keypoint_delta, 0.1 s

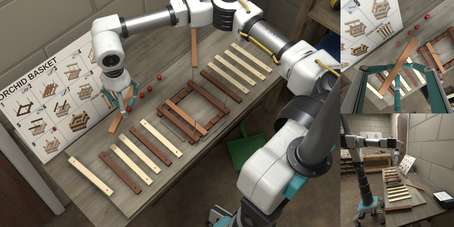R -165 1100 700, 4 100 2, 94 -3 -34, 26, tips 0 -17 198, 17 11 200, -18 11 199. Base. Camera 1264, -1 85 52, 100 1 0

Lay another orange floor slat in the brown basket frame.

R563477523520501490496499515t500514495i495488497m505488497 B500500500
